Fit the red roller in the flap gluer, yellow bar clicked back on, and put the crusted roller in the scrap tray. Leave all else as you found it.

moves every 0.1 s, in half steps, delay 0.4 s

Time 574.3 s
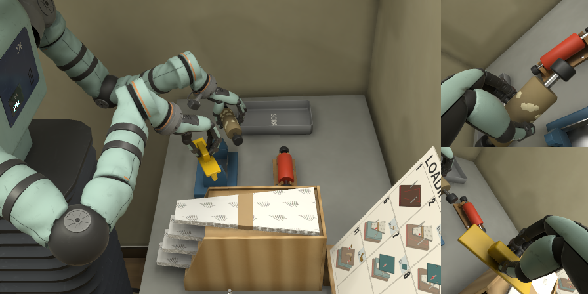C537 R482669469512599504594487531009t513528604i518550605m504550605e438641388 L496699534502600502404503472033t513484605i517438605m503438605e412686559

Rt503515495i499490496m500494498 L541504556505464495500
L541506556503466494500
L541506554503466496500
L539504554503466496500
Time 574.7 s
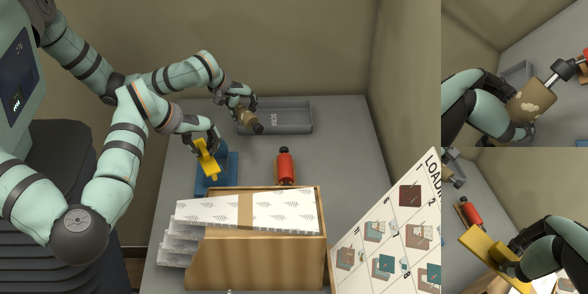C537 R482669469512599504594487531009t513528604i518550605m504550605e438641388 L505701546504600504415506448033t513484605i517438605m503438605e417684558

L539504554503466494500
L539506554503466494500
L539510554503466494500
L532524547505472497500
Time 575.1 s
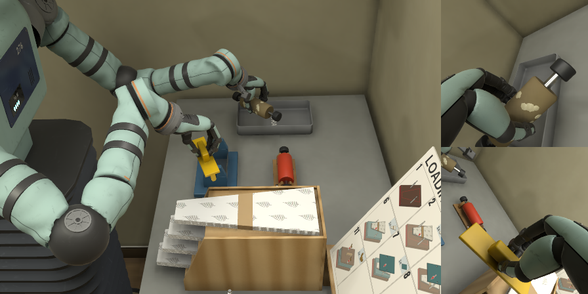C537 R482669469512599504594487531009t514528604i518549605m504550605e438641388 L514703558504600507432508428033t513484605i517438605m503438605e424679558

L524538534502478498500
L512534518
L501520506502496498500
L495508503
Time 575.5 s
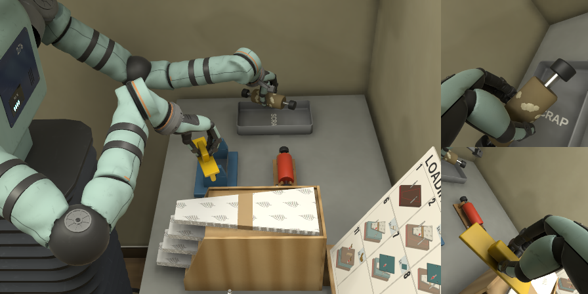C537 R482669469512599504594487531009t514528604i518549605m504550605e438641388 L523706570505599510452511413033t513484605i517438605m503438605e434672556

Rt501516495 L496500499500500498500
Lt503472491i500517496m500509497
hold
L498498500
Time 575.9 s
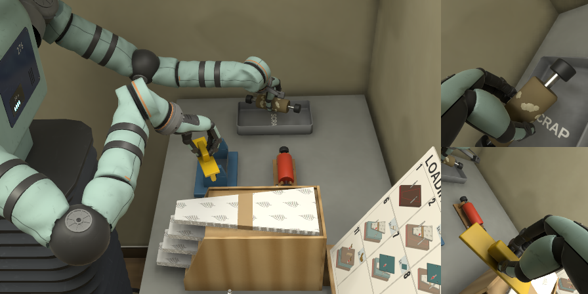C537 R482669469512599504594487531009t514528604i518549605m504550605e438641388 L526713574504599512459513410033t513484605i517438605m503438605e439666555

L498506502500502500500
L495516503500504500500
L493530503500506500500
L495540503502504500500t501479494i499514497m501507498
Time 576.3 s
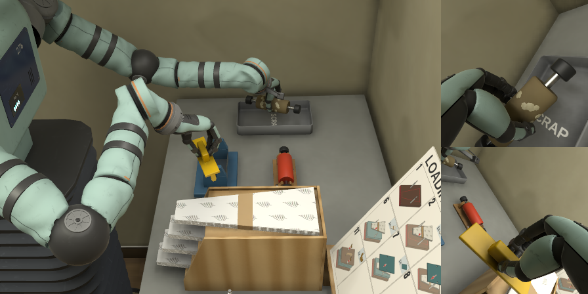C537 R482669469512599504594487531009t514528605i518549605m504550605e438641388 L526714574505599512459513410033t513484604i518438605m503437605e439667555

L496536501t500493499i500505500m500503500
L496522499t500501500i500499500m500499500
L498508498t500501500i500499500
Lt500501500i500498500m500498500
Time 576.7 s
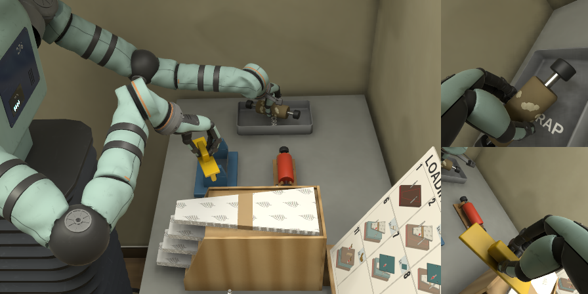C537 R482669469512599504594487531009t514528605i518549605m504550605e438641388 L525720574505599512456513411033t513483604i518438605m503437605e438667556

Rt500516495i499491497 Lt500502500i500498500m500498500
Lt500506500i500494500m500494500
Lt500509500i500491500m500491500
Lt500507500i500494500m500494500
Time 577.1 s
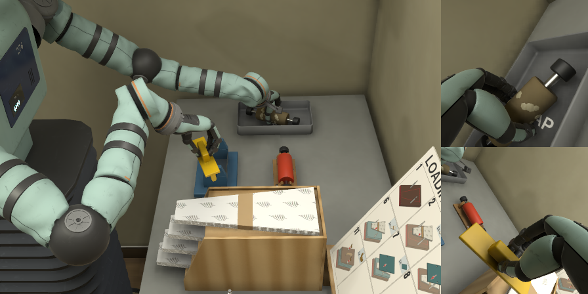C537 R482669469512599504594487531009t514528605i518549605m504550605e438641388 L526725574505599513456514411038t513486605i518436606m503436605e440665554

L496496499
L494496499t500501500
hold
hold
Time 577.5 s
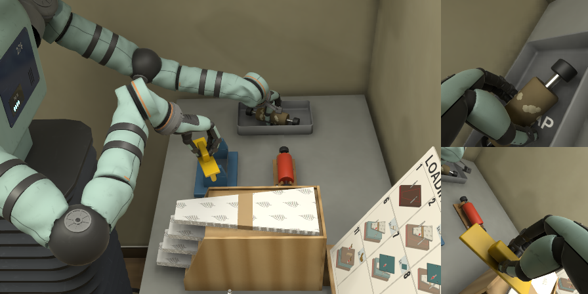C537 R482669469512599504594487531009t513528605i517550605m504550606e438641388 L526725574505599513456514411051t513492605i518429606m503429606e440665554

hold
L498484500
L498470500
L496450499e494504515
L496432497500502500500
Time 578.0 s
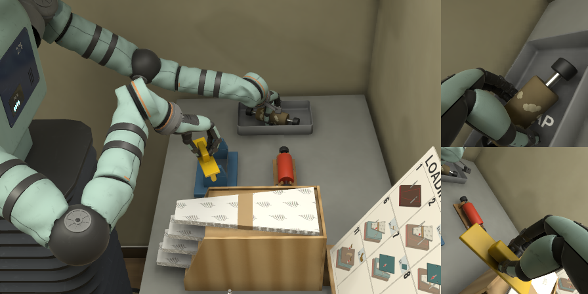C537 R482669469512599504594487531009t513528605i517550605m504550606e438641388 L525725574505599513456513411054t513495605i518428606m503427606e440666554

L497428481500512502500
L498434459500522502500
L498456443500530502500
L499478435498534502500
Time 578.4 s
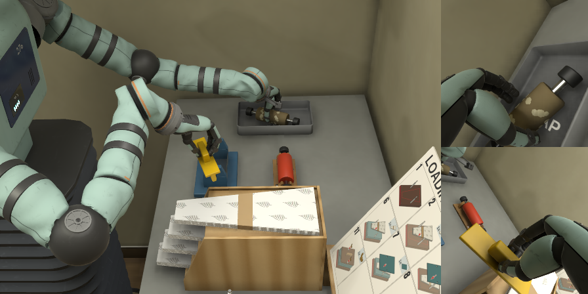C537 R482669469512599504594487531009t513528605i517550605m504550606e438641388 L525719574505599512456513411054t513494605i518428606m503427606e438667556

L499490433498536502500
L499494433498536502500
L499494433498536500500
L499494433498534500500e500500502
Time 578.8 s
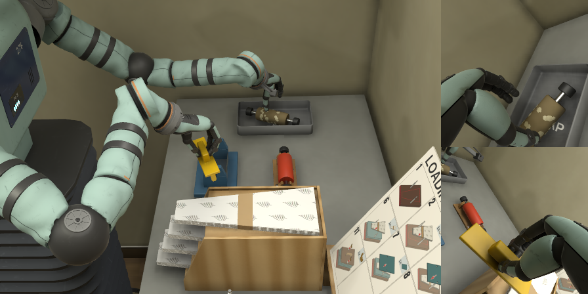C537 R482669469512599504594487531009t513528605i517550605m504550606e438641388 L525706566506599511443513419054t513494605i518428606m503427606e435670557

L499494433498534502500
L501492436498536502500
L499492433498536502500
L499492433498536502500
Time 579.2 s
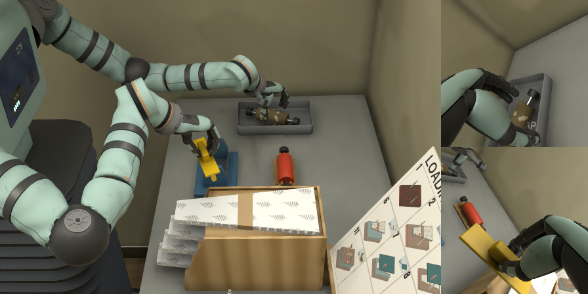C537 R482669469512599504594487531009t513528605i517550605m504550606e438641388 L526705551508599508423511437054t513494605i518428606m503427606e433673556

L499492435498536502500
L499492435498536502500
L501492436498534502500
L501496436498534502500
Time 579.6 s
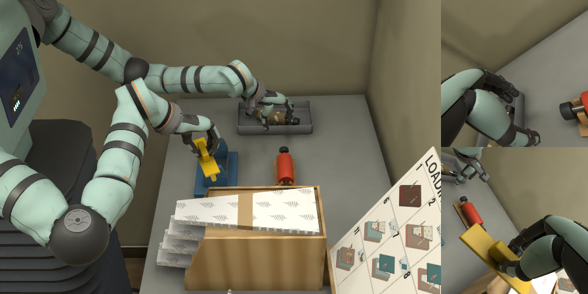C537 R482669469512599504594487531009t513528605i517550605m504550606e438641388 L526704536508600505409510460054t513494605i518428606m503427606e433672555

L500508441498532502500
L501522452498526502500
L500524472498516500500
L499520490
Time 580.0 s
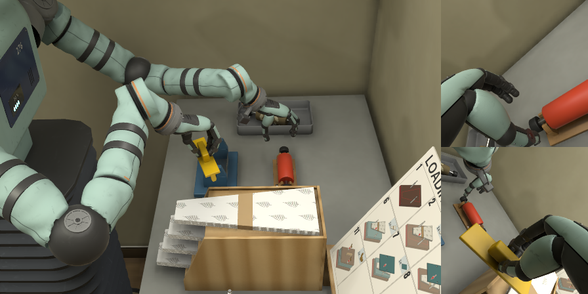C537 R482669469512599504594487531009t513528605i517550605m504550606e438641388 L527704522508600502401508486054t513494605i518428606m503427606e435671553

L498512500
hold
L498496502
hold
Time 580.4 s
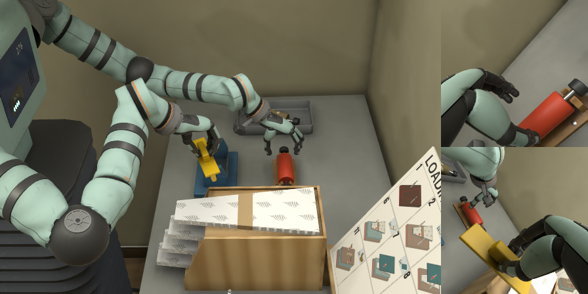C537 R482669469512599504594487531009t513528605i517550605m504550606e438641388 L528708511507600500400507505054t513494605i518428606m503427606e437669550

Rt500515494
hold
L498500500
L500506500
L502516500
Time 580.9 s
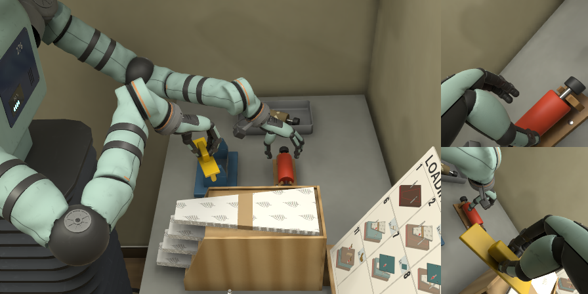C537 R482669469512599504594487531009t513528605i517550605m504550606e438641388 L528710511507600500400507505054t513494605i518428606m503427606e437669550

L502528502
L502536502t500496500i500503500m500505500
L502538500
L500530500t500496500i500504500m500505500
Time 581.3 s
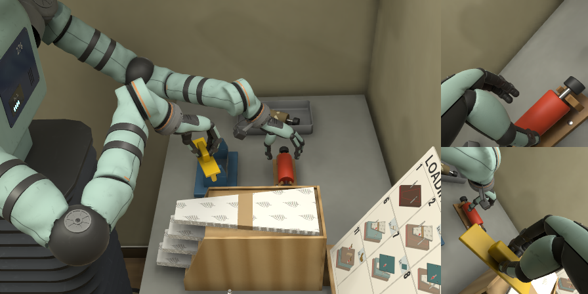C537 R482669469512599504594487531009t513528604i517550605m504550606e438641388 L528711511507600500400507505054t513494605i518428606m503427606e437669550

L498520500t500496500i500504500m500505500
L498510500t500496500i500504500m500506500
Lt500496500i500505500m500506500
Lt500496500i500506500m500503500
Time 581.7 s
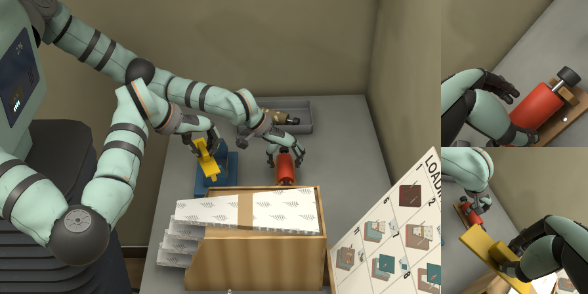C537 R482669469512599504594487531009t513528604i517550605m504550606e438641388 L529719511507600500400507505049t513492605i518430606m503431606e437669548

Lt500496500i500506500m500500499
Lt500501500i500507500
Lt500494499i500505499m500504499
Lt501483497i499511497m500507499
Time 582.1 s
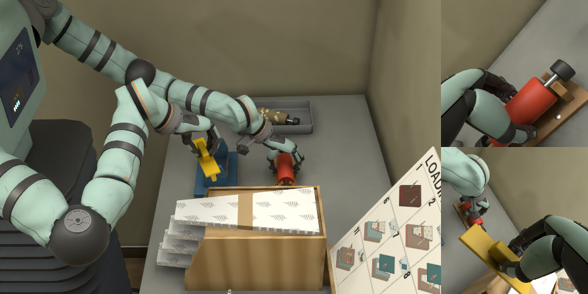C537 R482669469512599504594487531009t513528604i517550605m504550606e438641388 L529722511507600500400507505040t513488605i518434606m503436606e438669547

L498490502t502474493i499516495m500510498
L496480501t502472492i499518494m501510497
L496460499t502472492i499519495m501511497
L496438499e508492515
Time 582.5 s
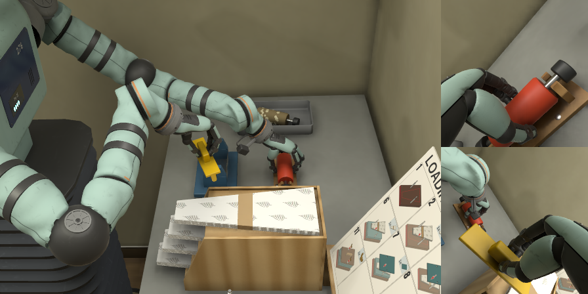C537 R482669469512599504594487531009t513528604i517550605m504550606e438641388 L529722511507600500400507505037t513487605i518438606m503437605e438669547

L488420502
L471408506
L448416509500500502500
L423440513499500504500
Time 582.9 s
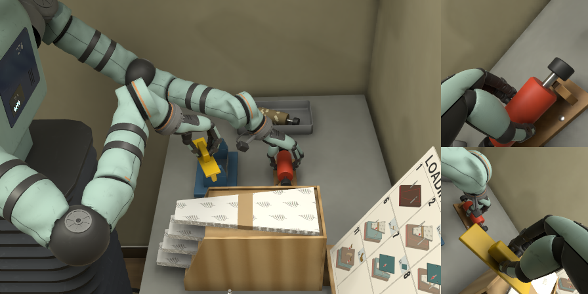C537 R482669469512599504594487531009t513528604i517550605m504550606e438641388 L529718511507600500400507505034t513485604i517439605m504439605e437669548

L405466517499500506500
L397486516501500506500
L395494515501500506500e436542521
L395496515501500506500e434538521
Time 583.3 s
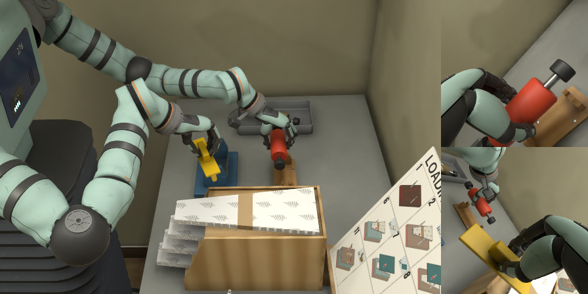C537 R482669469512599504594487531009t513528604i517550605m504550606e438641387 L523701512507600499400507505033t513485605i517439606m504439605e435671554

L405506515501500506500
L423520513
L446526509499500504500
L473526502
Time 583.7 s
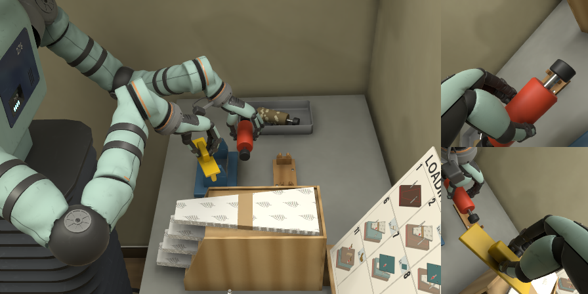C537 R482669469512599504594487531009t513528604i517550605m504550606e438641387 L502697515504600499400504505033t513485605i517439606m504439605e422681559

L492518501
L498506500502500502500
L498498500
hold
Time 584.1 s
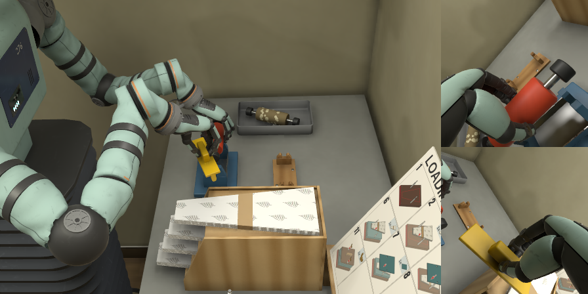C537 R482669469512599504594487531009t513528604i517550605m504550606e438641388 L485700518501600499400501505033t513485605i517439606m504439605e408687562

hold
L498502498
L500510498502500500500
L500516498
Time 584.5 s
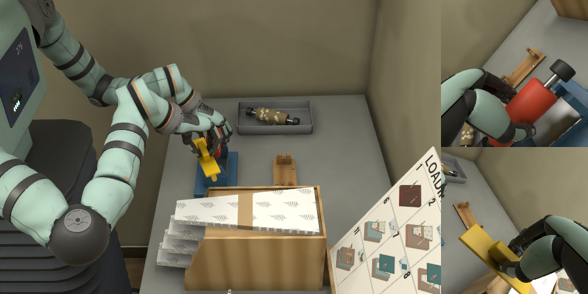C537 R482669469512599504594487531009t513528604i517550605m504550606e438641388 L484703518500600500400500505033t513485605i517439606m504439605e407688563

L500522500502500498500
L498526500
L498526500
L498526500
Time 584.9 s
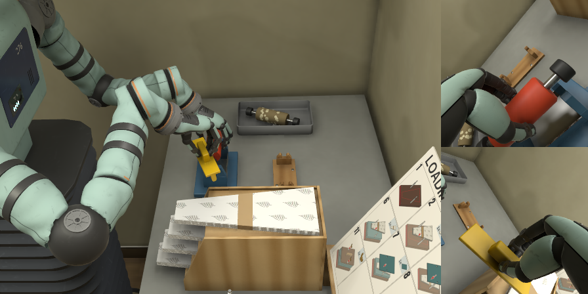C537 R482669469512599504594487531009t513528604i517550605m504550606e438641388 L485705518500600501400500505033t513485605i517439606m504439605e407688563

L498526500
L498522500
L498516502
L498508502
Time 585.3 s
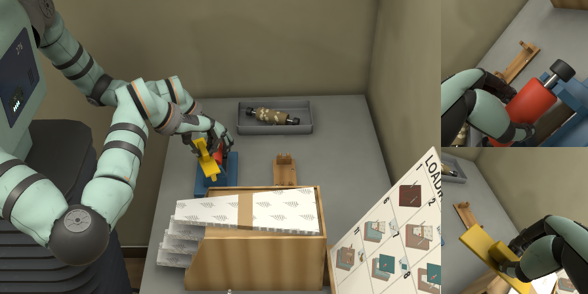C537 R482669469512599504594487531009t513528604i517550605m504550606e438641388 L485712518500600502400500505033t513485605i517439606m504439605e406688564

hold
hold
Lt501485497i500509498m500505498
Lt500501500i500501500m500501500
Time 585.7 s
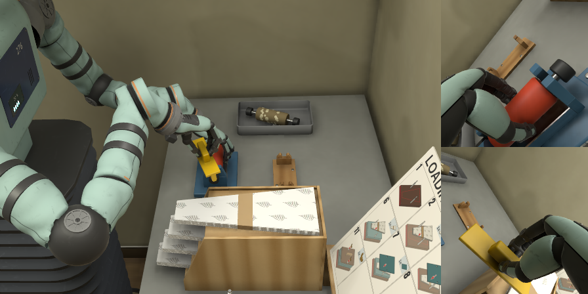C537 R482669469512599504594487531009t513528604i517550605m504550606e438641388 L485717518500600502400500505033t513485605i517439606m504439605e405688565

Li500499500m500499500
Lt500501500i500498500m500498500
Lt500501500i500498500m500498500
L498494500t500502500i500497500m500497500
L498484500t500507500i500492500m500492500
L498472500i500491500m500491500e510496501
L498448500
R498498502 L499426504t500502500
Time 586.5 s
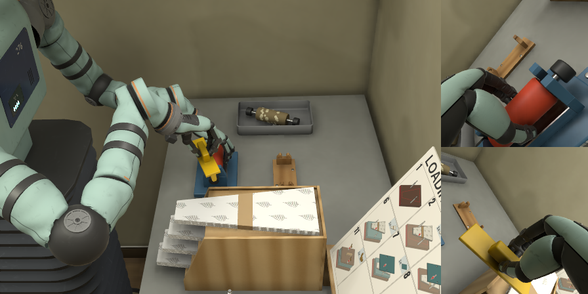C537 R482669469512599504594487531009t513528604i517550605m504550606e438641388 L485717518500600501400500505039t512488605i517437606m503437605e405688565

R499498510500502500500 L505412519500502500500
R499500522500506500500 L513412538500504498500
R500502544500510502500 L523428566499506496500t500499500
R503506565499516504500 L530450587499508494500e513472562
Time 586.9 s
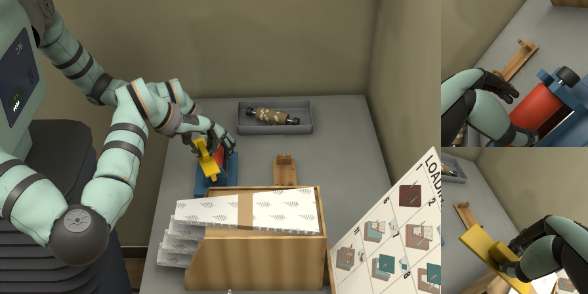C537 R482669469512599504594487531009t513528604i517550605m504550606e438641388 L485711518501600501400501505053t512494605i517428606m503428605e406688564

R504508585497520506500 L533462598499508494500
R502510597497522506500 L532464600497508493500
R502512599499524504500 L533464598497508493500
R502514597499524504500 L533462594499508494500
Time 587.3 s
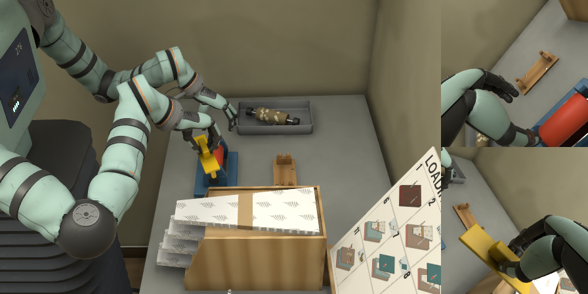C537 R482670474511599504596488527009t513528604i517550605m504550606e441642393 L488693526502600501400502508055t512495605i517427606m503427605e411685566

R503524591499522504500 L529466583499508494500
R502538585499520504500 L524470570501506494500
R501558567502512502500 L517478549501504496500
R499576548502506500500 L508486527
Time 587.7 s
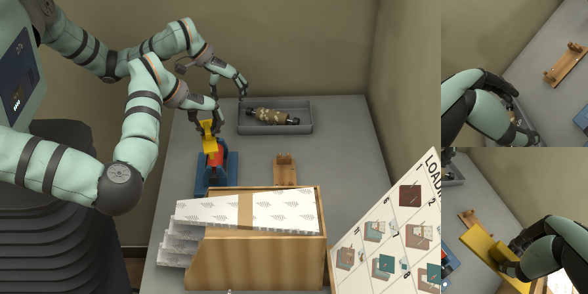C537 R483673494507600501599493510009t513528604i517550605m504550606e448643417 L496686548507600499401507515054t512494605i517427606m503427605e412678581

R500576530 L503492510500502498500
R500564516e487516522
R499546506e492510511
R498526500
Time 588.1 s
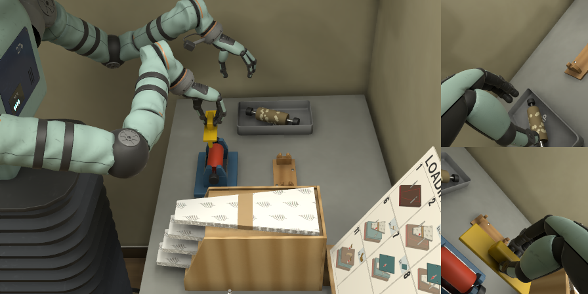C537 R484682513504600499600496496009t513528604i517550605m504550606e447645439 L502680564510599497402510519054t512494605i517427606m503427605e412672589

R496512497
hold
R498496498
hold
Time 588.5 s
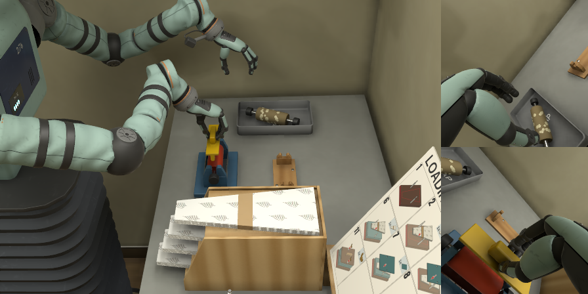C537 R484697518504600499600496495009t513528604i517550605m504550606e444649446 L502679565511599497403511520054t512494605i517427606m503427605e412671590

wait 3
R499496496 L499496496
hold
R496496497
hold
hold
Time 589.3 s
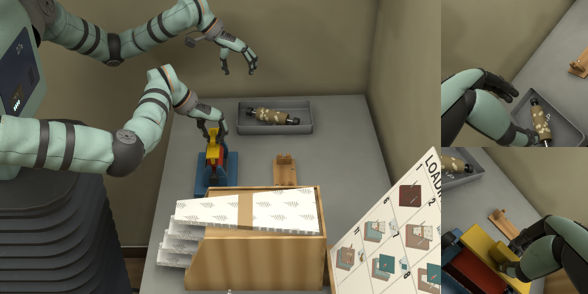C537 R484699518504600499600496495009t513528604i517550605m504550606e443650445 L502680565511599497403511520054t512494605i517427606m503427605e412671590

R498504498
R500512498
R500518498
R498524498
R499524496
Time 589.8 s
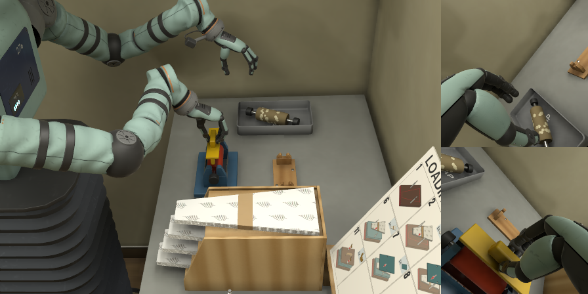C537 R484699518504600499600496495009t513528604i517550605m504550606e443650445 L502680565511599497403511520054t512494605i517427606m503427605e412671590

R496520497502500500500
R496518497e499498506
R496518497t502514495m499494497e503492507
R498524498500500502500e501494508
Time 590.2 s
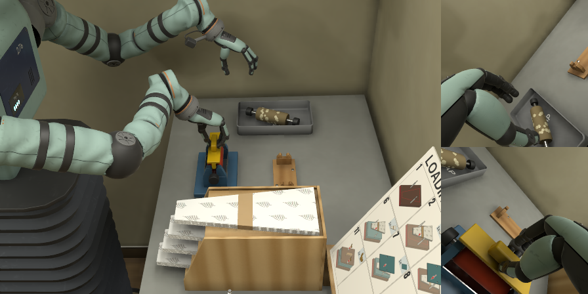C537 R485703518504600499600496495009t513528604i517550605m504550606e442651446 L502680565511599497403511520054t512494605i517427606m503427605e412671590

R498528498e499498508
hold
hold
R498518498
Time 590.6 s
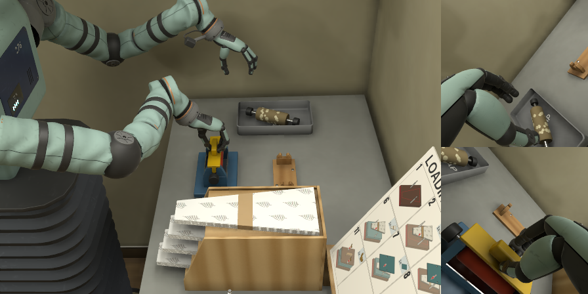C537 R484706518504600500600496495008t512529604i517550605m504550605e442651446 L502679565511599498403511520054t512494605i517427606m503427605e412671590

R498508498
R498500498
R498492498
hold
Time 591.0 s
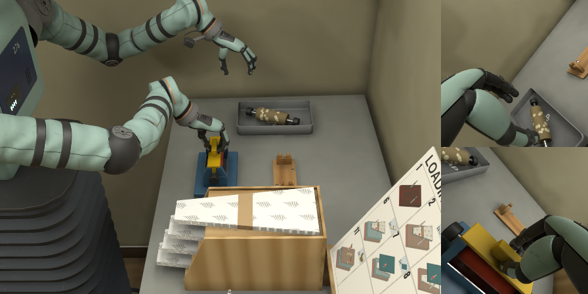C537 R484707518504600500600496496008t512529603i517550605m502550605e443649447 L502679565511599497403511520054t512494605i517427606m503427605e412671589

R496494497t502516495m501495498
hold
hold
R498494498
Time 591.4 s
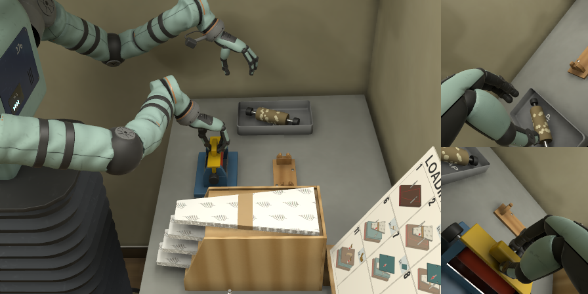C537 R485706518503600500600497496009t512528604i517550605m502550605e443649446 L503680565511599497403511520054t512494605i517427606m503427605e412671590

R498492498
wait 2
R498494498t501512496i500493497m501496498
R498496498t500504499i500497499m500499499
Rt500499500i500501500m500501500
R498494498t500499500i500501500m500501500
R498486498t500498500i500502500m500502500
R496474497t500498500i500503500m500503500
R496452497t500495500i500506500m500506500
